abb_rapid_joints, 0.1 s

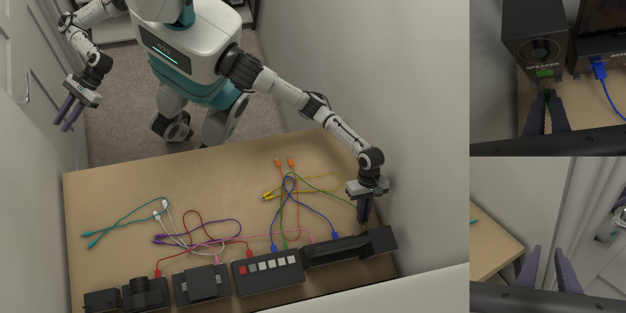R joints 29 44 -49 141 -1 -93 64, 488 -202 949, 86 -7 -50, -8 -100 0, 28. L joints -37 38 86 86 52 -82 -15, 110 813 867, 35 41 -84, 75 -66 0, 10. Torso joints 343. Base. Camera 688 590 2255, -33 -18 -93, -59 81 5
T_ROB_R: MoveAbsJ [28.6,44.4,-48.6,141.2,-1.4,-92.7,64.2], vmax, fine, tool0;
T_ROB_R: g_MoveTo 27.9;
T_ROB_L: MoveAbsJ [-36.7,37.9,85.6,85.5,52.2,-81.8,-15.0], vmax, fine, tool0;
T_ROB_L: g_MoveTo 10.3;
Set_torso [343.3];
Set_base [0.0,0.0,0.0];

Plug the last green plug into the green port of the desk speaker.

T_ROB_L: MoveAbsJ [-36.3,39.2,85.1,84.2,52.0,-81.6,-14.8], vmax, fine, tool0;
T_ROB_L: g_MoveTo 0.4;
Set_base [0.1,0.1,0.0];
